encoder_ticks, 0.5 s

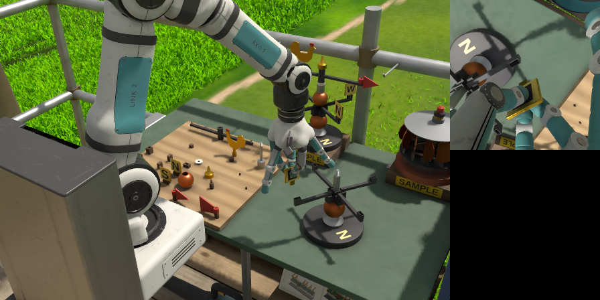R joints 22 8 125 0 45 -82, 452 -159 213, 3 -2 -100, 50 87 0, 2, tips 0 -8 146, 89 -29 145, 6 8 147, -6 7 148, -95 -30 143. Torso joints 652. Base. Camera -421 -590 901, 68 49 -54, 56 -83 -5
2301,2136,3473,2047,2557,1113,2,0,-8,146,89,-29,145,6,8,147,-6,7,148,-95,-30,143,652,0,0,2048

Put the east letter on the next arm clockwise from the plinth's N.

2333,2165,3475,2046,2525,1148,0,0,1,141,89,-29,146,-2,-1,140,1,-1,141,-100,-32,140,652,0,0,2048
